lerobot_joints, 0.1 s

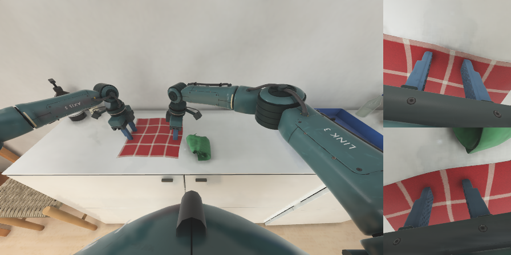R joints 90 -2 -103 57 100 -73 149, 529 72 14, 1 13 -99, -100 2 -1, 44. L joints 83 49 -90 81 -88 80 -60, 530 278 14, 0 -13 -99, 100 -2 1, 44. Torso joints 343. Base. Head 0 43. Camera 111 0 440, 73 0 -68, 0 -100 0
{"right_j1.pos": 89.5, "right_j2.pos": -2.5, "right_j3.pos": -102.8, "right_j4.pos": 56.9, "right_j5.pos": 100.2, "right_j6.pos": -72.6, "right_j7.pos": 149.1, "right_grip.pos": 40, "left_j1.pos": 82.6, "left_j2.pos": 48.5, "left_j3.pos": -89.9, "left_j4.pos": 81.0, "left_j5.pos": -87.8, "left_j6.pos": 79.8, "left_j7.pos": -59.5, "left_grip.pos": 40, "t1.pos": 342.6, "forward.pos": 0.0, "left.pos": 0.0, "turn_left.pos": 0.0, "pan.pos": 0.0, "tilt.pos": 43.0}

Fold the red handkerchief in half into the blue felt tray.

{"right_j1.pos": 89.3, "right_j2.pos": -2.6, "right_j3.pos": -102.9, "right_j4.pos": 56.8, "right_j5.pos": 100.1, "right_j6.pos": -72.5, "right_j7.pos": 149.1, "right_grip.pos": 40, "left_j1.pos": 82.3, "left_j2.pos": 48.6, "left_j3.pos": -90.0, "left_j4.pos": 80.9, "left_j5.pos": -87.9, "left_j6.pos": 79.4, "left_j7.pos": -59.6, "left_grip.pos": 38, "t1.pos": 341.8, "forward.pos": 0.0, "left.pos": 0.0, "turn_left.pos": 0.0, "pan.pos": -0.1, "tilt.pos": 43.0}
